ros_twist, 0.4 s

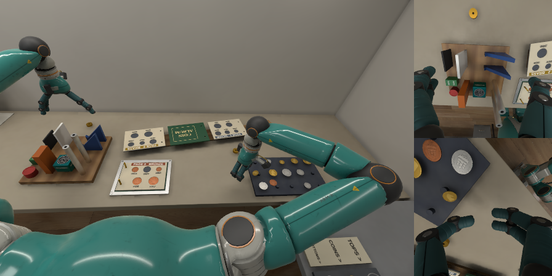R 401 -332 54, 0 1 -100, -71 71 1, 27, tips 0 -22 129, 12 22 131, -12 21 130. L 608 351 189, 0 0 -100, 0 -100 0, 126, tips 0 88 137, 12 -87 138, -12 -87 138. Base. Camera -30 -130 651, 72 -8 -68, -6 -100 6

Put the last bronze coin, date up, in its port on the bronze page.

right_twist: {linear: {x: -0.024, y: -0.149, z: -0.002}, angular: {x: 0.00, y: -0.01, z: -1.44}}
right_gripper: {position: 0.027}
right_thumb: {thumb_x: 0.000, thumb_y: 0.000, thumb_z: 0.000}
right_index: {index_x: 0.000, index_y: 0.000, index_z: 0.000}
right_middle: {middle_x: 0.000, middle_y: 0.000, middle_z: 0.000}
left_twist: {linear: {x: 0.000, y: 0.000, z: 0.000}, angular: {x: 0.00, y: 0.00, z: 0.00}}
left_gripper: {position: 0.126}
left_thumb: {thumb_x: 0.000, thumb_y: 0.000, thumb_z: 0.000}
left_index: {index_x: 0.000, index_y: 0.000, index_z: 0.000}
left_middle: {middle_x: 0.000, middle_y: 0.000, middle_z: 0.000}
cmd_vel: {linear: {x: 0.000, y: 0.000}, angular: {z: 0.000}}
